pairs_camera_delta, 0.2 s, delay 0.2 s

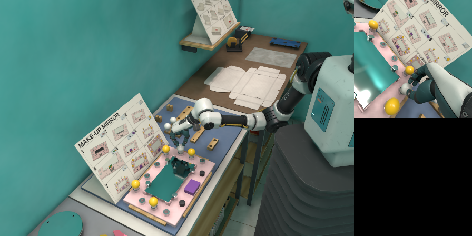R 15 116 1377, 3 80 60, -98 -8 16, 13, tips 15 32 125, 23 60 125, 6 61 126, -10 40 66, -21 39 60. Base. Camera 1024, -3 -80 -60

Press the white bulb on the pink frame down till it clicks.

position x=+0 y=+3 z=+2 grip=-13 thumb thumb_x=+2 thumb_y=+23 thumb_z=-8 index index_x=-2 index_y=-12 index_z=-4 middle middle_x=+0 middle_y=-12 middle_z=-5 ring ring_x=+0 ring_y=+0 ring_z=-3 little little_x=+0 little_y=+1 little_z=-3 | base forward=+0 left=+0 turn_left=+0.0
